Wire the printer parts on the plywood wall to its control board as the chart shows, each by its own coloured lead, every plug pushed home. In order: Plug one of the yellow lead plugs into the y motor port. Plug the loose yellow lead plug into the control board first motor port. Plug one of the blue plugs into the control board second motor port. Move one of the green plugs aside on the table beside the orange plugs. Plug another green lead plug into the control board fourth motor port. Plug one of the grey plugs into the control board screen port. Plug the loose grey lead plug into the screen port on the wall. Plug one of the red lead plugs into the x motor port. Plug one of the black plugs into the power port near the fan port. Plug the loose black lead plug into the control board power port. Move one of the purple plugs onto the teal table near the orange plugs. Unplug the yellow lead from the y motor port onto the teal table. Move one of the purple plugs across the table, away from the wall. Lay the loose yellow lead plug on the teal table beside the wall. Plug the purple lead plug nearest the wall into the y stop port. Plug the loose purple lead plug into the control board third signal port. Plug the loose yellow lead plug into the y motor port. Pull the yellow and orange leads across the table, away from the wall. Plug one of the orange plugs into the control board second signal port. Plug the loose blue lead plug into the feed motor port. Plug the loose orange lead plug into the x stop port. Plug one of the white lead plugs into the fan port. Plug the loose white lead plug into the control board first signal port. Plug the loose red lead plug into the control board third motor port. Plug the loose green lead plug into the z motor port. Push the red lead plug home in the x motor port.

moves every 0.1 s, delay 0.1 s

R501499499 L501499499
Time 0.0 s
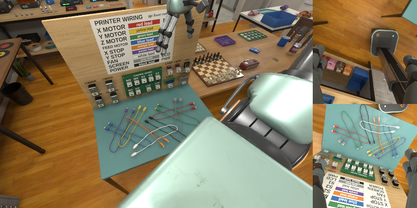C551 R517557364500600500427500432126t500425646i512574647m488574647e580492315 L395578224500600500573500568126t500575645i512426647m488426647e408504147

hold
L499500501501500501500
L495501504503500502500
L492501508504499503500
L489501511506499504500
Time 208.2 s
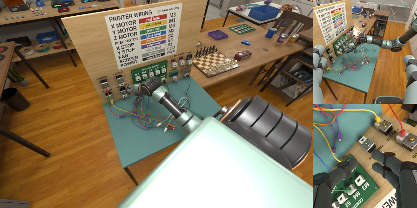C551 R466648389451572550419442504023t500479646i512519647m488520647e549624305 L412546279570529565568500427126t500575645i512426647m488426647e403487181

hold
hold
hold
hold
L501500499
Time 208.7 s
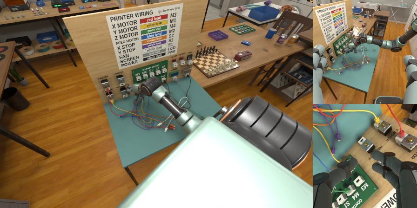C551 R466648389452572550419442504023t500479646i512519647m488520647e550624306 L412547279570529565568500427126t500575645i512426647m488426647e404487181

R500504499e498505500 L500504499e500505502
R500512499e498513500 L500512499e500513502
R500520499e499520500 L501520499e499520502
R501525500e499522499 L501525499e498523502
R501525500e499522499 L501525499e498523502
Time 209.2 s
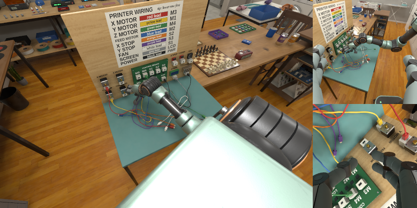C551 R466648389452572550419442504023t500479646i512519647m488520647e550624305 L412547279570529565568500427126t500575645i512426647m488426647e404488182

R501522499e499522500 L501522499e499522502
R501517499e499522501 L501518499e502520501
R501509499e499516502 L501510499e503515501
hold
L502498499
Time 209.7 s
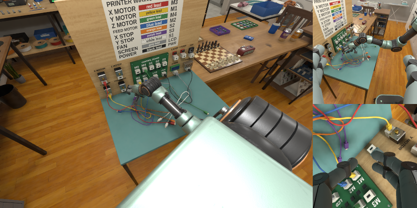C551 R466648389452572550419442504023t500479646i512519647m488520647e550624305 L412547279570529565568500427126t500575645i512426647m488426647e404488182

hold
hold
R500500499500501499500
R499502500502505496500
R497505502504510493500
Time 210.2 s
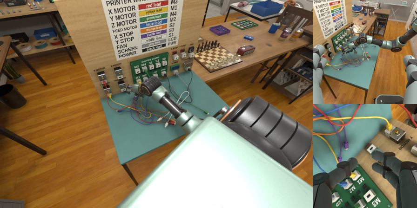C551 R466648389452572550418443504023t500479646i512519647m488520647e549624305 L412546279570529565568500427126t500575645i512426647m488426647e404487182

R494514506505516488500
R491524511506521483500 L500500498
R488529513505522481500
R487530514503521481500
R490526513502518484500
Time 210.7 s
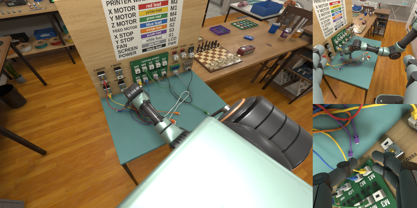C551 R464657395487575565411462526023t500479646i512519647m488520647e525625298 L412547279570529565568500427126t500575645i512426647m488426647e404487182

R493522511501515487500
R498519509501511491500
R500516508500506494500
R502510505
R502502502500501500500
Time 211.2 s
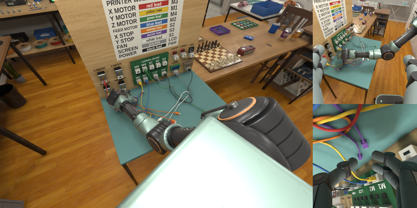C551 R461669400518573566413480546023t500479646i512519647m488520647e506616305 L412547279570529565568500427126t500575645i512426647m488426647e405487181

hold
R501499499
R501500499
R499505502
R497511505
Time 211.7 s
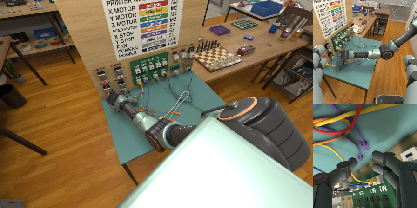C551 R461670401519573566414480547023t500479646i512519647m488520647e506615306 L412547279570529565568500427126t500575645i512426647m488426647e404488181

R496514506
R497515505
R500515504500501500500
R503514504500502500500
R507509506
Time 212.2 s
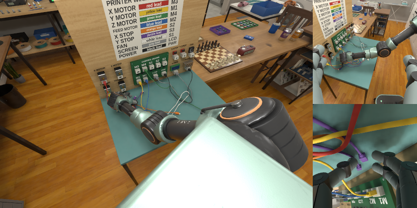C551 R459679404520573566414481548023t500479646i512519647m488520647e502610311 L412547279570529565568500427126t500575645i512426647m488426647e404487181

R510503508
R509500509
R505500509
R502500506
hold
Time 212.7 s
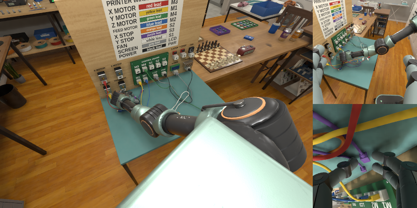C551 R462680408521573565415481548022t500480645i512519647m488520647e501606317 L412547279570529565568500427126t500575645i512426647m488426647e404488181

R502500500
hold
Rt500502501i500496500m500496500
Rt500504501i500495500m500494500
Ri500495500m500494500
Rt500506500i500494500m500494500
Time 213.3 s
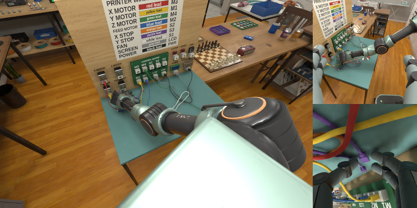C551 R462680408521573565415481549018t500481646i512517647m488517647e500606317 L412547279570529565568500427126t500575645i512426647m488426647e404488182

Rt500506500m500494500
R502500499t500506500i500494500m500494500
Rt500506499i500494499m500494499
Rt500500499i500498499m500494499
Rt500506498i500494498
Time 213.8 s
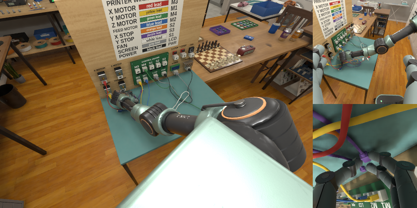C551 R462680409520573566415480548006t500488646i512513648m488508647e500606317 L412547279570529565568500427126t500575645i512426647m488426647e404488182

Rt500517492i500485494m500489495
Rt500527485i500477489m500482490
Rt500529482i500472486m500481488
Rm500485491
Rt500526484i500471485
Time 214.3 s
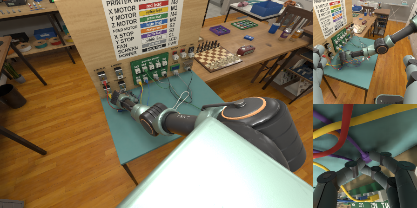C551 R462680409520573566415480548000t500493644i512514647m488497642e500606317 L412547279570529565568500427126t500575645i512426647m488426647e404488182

Ri500470485m500488493
hold
hold
Rm500501497
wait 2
Rt500524485
Ri500469484
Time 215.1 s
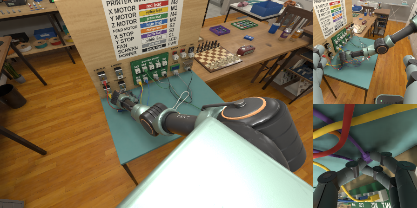C551 R462680409520573565415480548000t500494644i512515648m488501641e500606317 L412547279570529565568500427126t500575645i512426647m488426647e404488182

hold
hold
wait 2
R502495497
R502488495500499501500
R503479492501498503500
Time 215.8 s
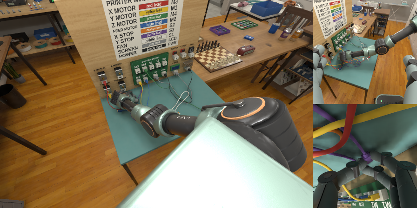C551 R462679408520573565415480548000t500495643i512516648m488501641e501607316 L412547279570529565568500427126t500575645i512426647m488426647e404487181

R504474490501496505500
R505470489501494507500
R506469490502491509500
R508466489501487512500
R509462490501482513500
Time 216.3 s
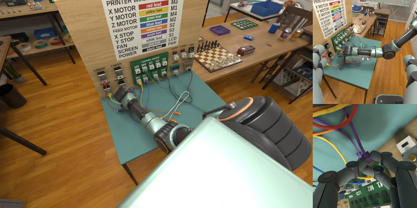C551 R464665403503573568413469538000t500495643i512516648m488501641e514619305 L412547279570529565568500427126t500575645i512426647m488426647e404488181

R509457490500477513500
R510454490499474511500
R510451490499472507500
R509451490499473503500
R509451491499474501500
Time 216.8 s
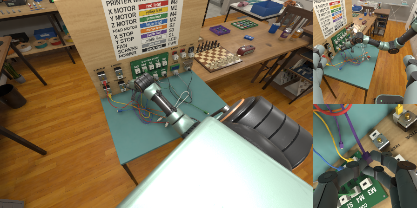C551 R467642397462571559412453499000t500495643i512516648m488501641e540624307 L412547279570529565568500427126t500575645i512426647m488426647e404488181

R510450492500476500500
R511451492500481500500
R511451491499487500500
R512451491499493500500
R512452491500497500500
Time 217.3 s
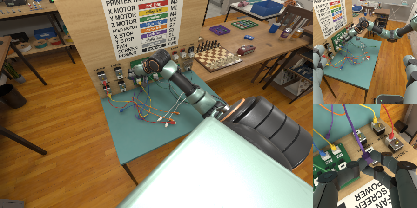C551 R471617392445571543417453470000t500495643i512516648m488501641e561611323 L412547279570529565568500427126t500575645i512426647m488426647e404487181

R512455492
R510463493
R507477495
hold
hold
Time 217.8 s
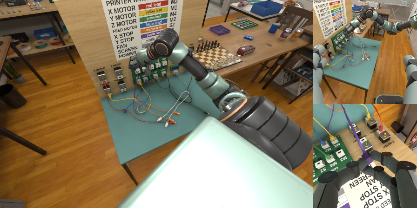C551 R476600388444571542417453469000t500495643i512516648m488501641e570598332 L412547279570529565568500427126t500575645i512426647m488426647e404487181

hold
hold
hold
hold
hold
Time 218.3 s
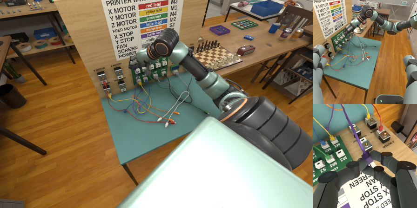C551 R476600388444571542417453469000t500495643i512516648m488501641e570598332 L412547279570529565568500427126t500575645i512426647m488426647e404487181

hold
hold
hold
hold
hold
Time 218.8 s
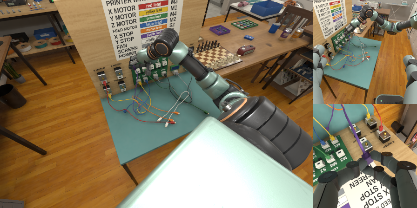C551 R476600388444571542417453469000t500495643i512516648m488501641e570598332 L412547279570529565568500427126t500575645i512426647m488426647e404487181

hold
hold
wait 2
R504487497
R507476495500499500500
R509469493
